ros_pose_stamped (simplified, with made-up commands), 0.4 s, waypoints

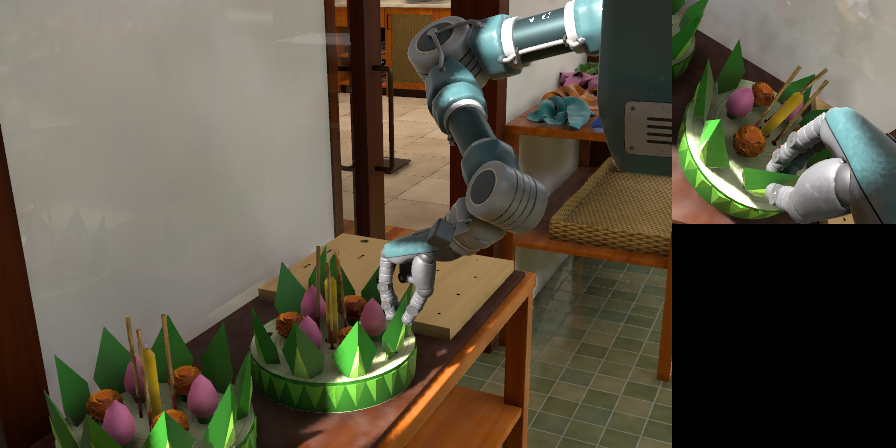R 357 50 125, 17 1 -99, 97 -19 17, 6, tips 15 36 125, 24 55 126, 7 57 125, -10 41 60, -21 40 55. Base. Camera -67 937 601, 47 -81 -34, -87 -49 -4
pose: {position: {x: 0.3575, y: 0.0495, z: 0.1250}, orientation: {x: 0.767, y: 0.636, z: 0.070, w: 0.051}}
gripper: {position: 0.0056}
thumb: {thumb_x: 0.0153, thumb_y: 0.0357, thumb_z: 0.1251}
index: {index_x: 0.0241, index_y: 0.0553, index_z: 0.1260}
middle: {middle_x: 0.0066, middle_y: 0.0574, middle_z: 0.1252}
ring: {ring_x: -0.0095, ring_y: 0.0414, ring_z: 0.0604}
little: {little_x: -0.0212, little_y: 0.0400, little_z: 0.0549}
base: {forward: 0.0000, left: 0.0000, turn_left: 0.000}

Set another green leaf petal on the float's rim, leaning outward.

pose: {position: {x: 0.3578, y: 0.0493, z: 0.1112}, orientation: {x: 0.767, y: 0.636, z: 0.070, w: 0.051}}
gripper: {position: 0.0000}
thumb: {thumb_x: 0.0168, thumb_y: 0.0417, thumb_z: 0.1236}
index: {index_x: 0.0232, index_y: 0.0515, index_z: 0.1248}
middle: {middle_x: 0.0063, middle_y: 0.0551, middle_z: 0.1245}
ring: {ring_x: -0.0096, ring_y: 0.0416, ring_z: 0.0602}
little: {little_x: -0.0210, little_y: 0.0399, little_z: 0.0549}
